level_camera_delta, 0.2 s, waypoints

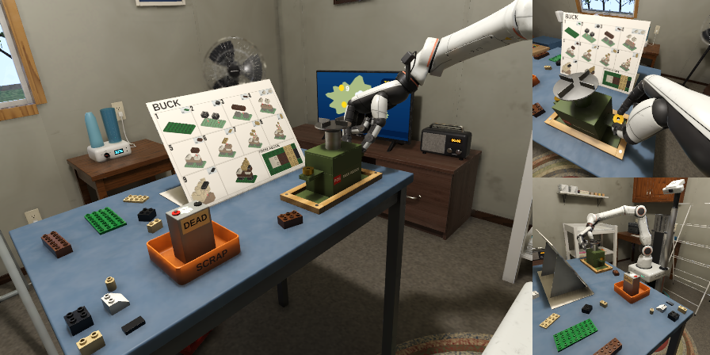R 223 300 934, -35 86 -37, -72 0 69, 8, tips 21 46 176, 22 88 178, 9 62 97, -14 57 86, -30 57 78. Base. Camera 398, -3 37 93, 100 9 0

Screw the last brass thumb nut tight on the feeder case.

R502498499502536500492t502511497i502488496m500500496r500501496l500501497 B500500500
